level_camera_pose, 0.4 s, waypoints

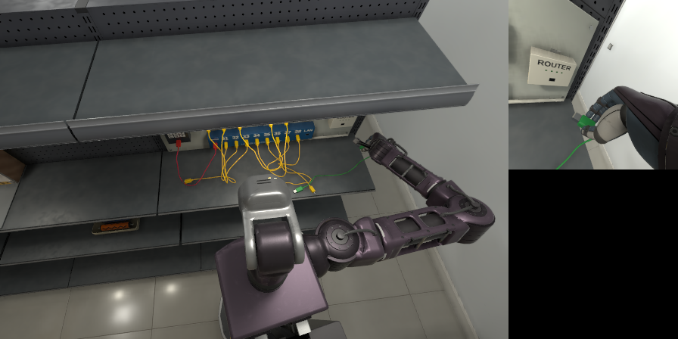R 418 788 553, -10 96 26, 62 -14 77, 13, tips 13 25 105, 18 51 105, 4 51 106, -11 45 103, -23 46 92. Base. Camera 2001, -1 87 50, 100 1 0
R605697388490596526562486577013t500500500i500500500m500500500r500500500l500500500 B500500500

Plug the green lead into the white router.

R605697388490596526562486577001t501515495i499491497m500494498r500500499 B500504500
